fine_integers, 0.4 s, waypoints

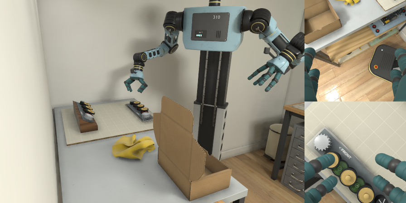R 244 -396 1007, 41 7 -91, 15 -99 -1, 52, tips 19 -34 117, 19 34 117, -19 34 117, -19 -34 117. L 315 288 1165, 29 -58 -76, -92 -40 -4, 112, tips 19 66 131, 19 -66 131, -19 -66 131, -19 66 131. Base. Camera 1338 325 1374, -84 -45 -31, -48 88 2
24412,-39577,100739,-30210,-2237,-6624,5169,1857,-3405,11698,1857,3384,11704,-1857,3379,11744,-1857,-3435,11718,31460,28815,116548,22171,-14773,8444,11170,1857,6612,13103,1857,-6616,13100,-1857,-6616,13100,-1857,6615,13100,0,0,0

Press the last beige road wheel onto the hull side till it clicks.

23018,-45323,104246,-30244,-2248,-6640,5187,1857,-3432,11701,1857,3421,11711,-1857,3411,11755,-1857,-3480,11725,31467,28848,116552,22175,-14777,8442,11170,1857,6612,13103,1857,-6616,13100,-1857,-6616,13100,-1857,6616,13100,-2,5,1
